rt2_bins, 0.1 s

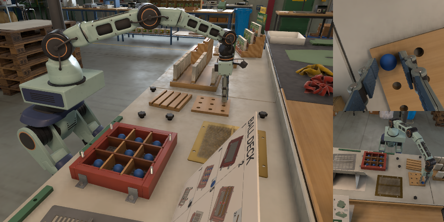R 655 349 41, 9 5 -99, 0 -100 -5, 41. Base. Camera 714 -733 500, -28 84 -46, 95 32 0

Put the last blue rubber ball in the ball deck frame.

0 128 128 128 128 128 128 210 128 128 128
